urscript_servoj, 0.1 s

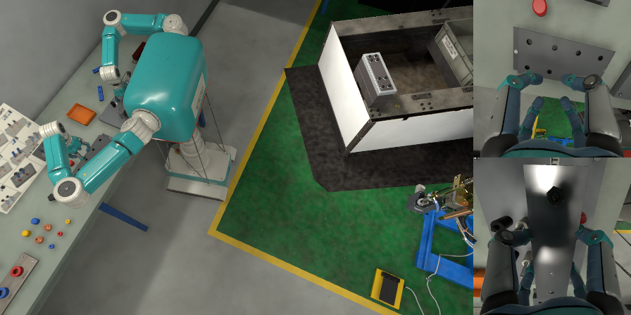R joints 84 23 -79 116 84 -89 -14, 288 -16 74, -1 -4 -100, -55 83 -3, 53, tips 0 -34 122, 34 0 122, 0 32 122, -31 0 122. L joints 58 86 -52 127 -85 87 10, 358 344 138, 0 -1 -100, 71 -71 1, 40, tips 0 26 123, 27 0 123, 0 -27 123, -27 0 123. Torso joints 457. Base. Camera -459 717 1298, 9 -39 -92, -98 -20 -1
servoj([1.4645, 0.4012, -1.3722, 2.0257, 1.4607, -1.5449, -0.2493]) # right
rq_move(148) # right
set_thumb([0.000, -0.034, 0.122]) # right
set_index([0.034, 0.000, 0.122]) # right
set_middle([0.000, 0.032, 0.122]) # right
set_ring([-0.031, 0.000, 0.122]) # right
servoj([1.0052, 1.4950, -0.9025, 2.2103, -1.4893, 1.5251, 0.1699]) # left
rq_move(175) # left
set_thumb([0.000, 0.026, 0.123]) # left
set_index([0.027, 0.000, 0.123]) # left
set_middle([0.000, -0.027, 0.123]) # left
set_ring([-0.027, 0.000, 0.123]) # left
set_torso([0.457])
set_base([0.000, 0.000, 0.0000])

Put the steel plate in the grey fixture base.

servoj([1.4653, 0.4010, -1.3712, 2.0259, 1.4616, -1.5455, -0.2482]) # right
rq_move(178) # right
set_thumb([0.000, -0.029, 0.121]) # right
set_index([0.028, -0.003, 0.121]) # right
set_middle([0.003, 0.030, 0.122]) # right
set_ring([-0.030, -0.003, 0.122]) # right
servoj([1.0062, 1.4942, -0.9031, 2.2125, -1.4908, 1.5258, 0.1733]) # left
rq_move(174) # left
set_index([0.026, 0.000, 0.123]) # left
